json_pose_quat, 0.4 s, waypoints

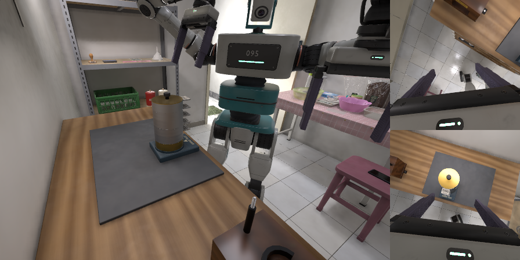R 365 -195 316, 34 -18 -92, -50 -87 -1, 128. L 505 246 212, 0 0 -100, 0 -100 0, 128. Base. Camera 955 74 384, -83 -32 -46, -37 93 2
{"right": {"position": [0.365, -0.195, 0.316], "rotation": [0.046, 0.947, -0.255, 0.192], "gripper": 0.128}, "left": {"position": [0.505, 0.246, 0.212], "rotation": [0.000, 1.000, 0.000, 0.000], "gripper": 0.128}, "base": [0.000, 0.000, 0.000]}

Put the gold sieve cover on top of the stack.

{"right": {"position": [0.363, -0.195, 0.315], "rotation": [0.047, 0.947, -0.256, 0.188]}, "left": {"position": [0.505, 0.245, 0.212]}}
